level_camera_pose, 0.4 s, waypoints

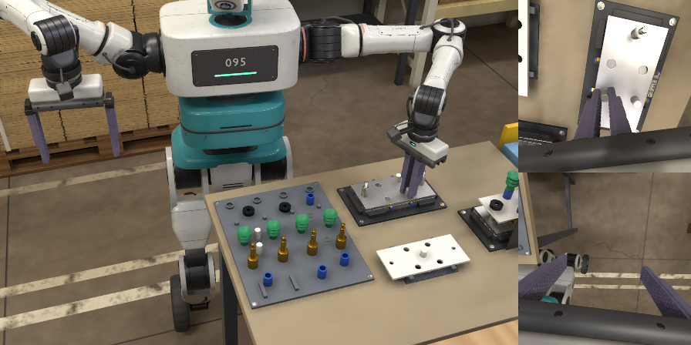R -354 736 950, 0 100 0, -99 0 -17, 128. L 379 952 1088, 0 100 -1, -59 1 80, 12. Base. Camera 991, 1 64 77, 100 -1 0
R412684487500600500401500483128 L595738522500600499441501580012 B500500500

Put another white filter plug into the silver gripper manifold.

L595737522500600499441501580025
